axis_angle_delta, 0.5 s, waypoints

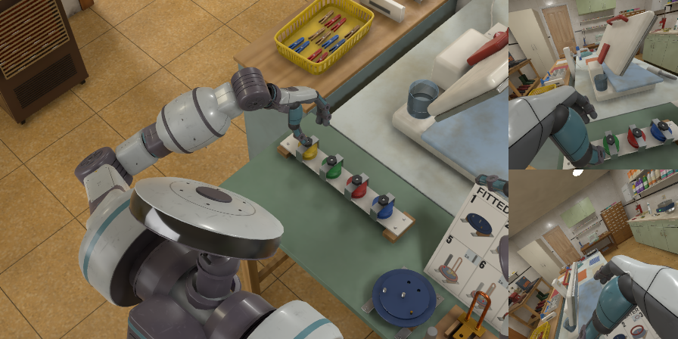R 618 -284 1386, 43 77 -47, 87 -50 -2, 119, tips 21 -14 152, 30 130 154, 6 130 155. L 671 274 1012, 3 -36 -93, -100 -4 -2, 60, tips 22 -18 153, 34 -98 155, 9 -98 154. Camera -258 -520 2547, 39 44 -81, 68 -73 -6

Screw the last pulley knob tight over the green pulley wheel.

right position: 0.0 0.0 0.0
left position: -0.2 0.3 0.5; rotation: -0.31 0.16 0.94 3.9; gripper: 6.0; thumb: 0.0 -0.1 0.0; index: 0.0 0.0 0.0; middle: 0.0 0.1 0.0
